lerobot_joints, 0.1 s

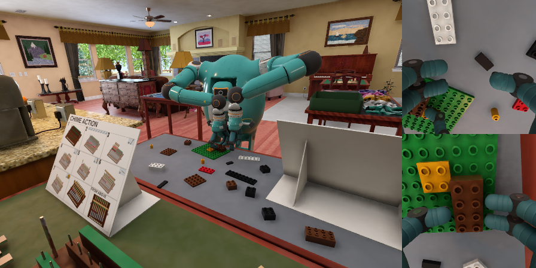R joints 83 16 -80 94 74 -83 -70, 341 84 23, -1 1 -100, -96 26 1, 33, tips 0 -27 128, 12 24 130, -12 24 130. L joints 91 63 -94 111 -90 67 75, 416 195 71, -1 -1 -100, 99 16 -1, 42, tips 0 30 129, 12 -29 131, -12 -29 131. Torso joints 481. Base. Camera 1206 507 436, -80 -49 -33, -51 86 -4
{"right_j1.pos": 82.5, "right_j2.pos": 16.1, "right_j3.pos": -80.1, "right_j4.pos": 94.2, "right_j5.pos": 73.6, "right_j6.pos": -83.4, "right_j7.pos": -69.8, "right_grip.pos": 27, "right_thumb_x.pos": 0.0, "right_thumb_y.pos": -26.9, "right_thumb_z.pos": 128.1, "right_index_x.pos": 11.5, "right_index_y.pos": 23.8, "right_index_z.pos": 129.9, "right_middle_x.pos": -11.5, "right_middle_y.pos": 23.6, "right_middle_z.pos": 130.1, "left_j1.pos": 90.9, "left_j2.pos": 63.2, "left_j3.pos": -93.9, "left_j4.pos": 111.0, "left_j5.pos": -90.4, "left_j6.pos": 67.3, "left_j7.pos": 75.3, "left_grip.pos": 33, "left_thumb_x.pos": 0.0, "left_thumb_y.pos": 29.9, "left_thumb_z.pos": 129.5, "left_index_x.pos": 11.5, "left_index_y.pos": -29.1, "left_index_z.pos": 131.1, "left_middle_x.pos": -11.5, "left_middle_y.pos": -29.1, "left_middle_z.pos": 130.7, "t1.pos": 480.6, "forward.pos": 0.0, "left.pos": 0.0, "turn_left.pos": 0.0}

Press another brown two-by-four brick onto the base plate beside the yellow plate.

{"right_j1.pos": 82.5, "right_j2.pos": 16.1, "right_j3.pos": -80.1, "right_j4.pos": 94.2, "right_j5.pos": 73.6, "right_j6.pos": -83.4, "right_j7.pos": -69.9, "right_grip.pos": 29, "right_thumb_x.pos": 0.0, "right_thumb_y.pos": -27.2, "right_thumb_z.pos": 129.0, "right_index_x.pos": 11.5, "right_index_y.pos": 25.8, "right_index_z.pos": 129.8, "right_middle_x.pos": -11.5, "right_middle_y.pos": 25.7, "right_middle_z.pos": 130.0, "left_j1.pos": 90.8, "left_j2.pos": 63.1, "left_j3.pos": -93.9, "left_j4.pos": 110.9, "left_j5.pos": -90.4, "left_j6.pos": 67.3, "left_j7.pos": 75.3, "left_grip.pos": 33, "left_thumb_x.pos": 0.0, "left_thumb_y.pos": 29.9, "left_thumb_z.pos": 129.5, "left_index_x.pos": 11.5, "left_index_y.pos": -29.2, "left_index_z.pos": 131.0, "left_middle_x.pos": -11.5, "left_middle_y.pos": -29.2, "left_middle_z.pos": 130.6, "t1.pos": 480.6, "forward.pos": 0.0, "left.pos": 0.0, "turn_left.pos": 0.0}
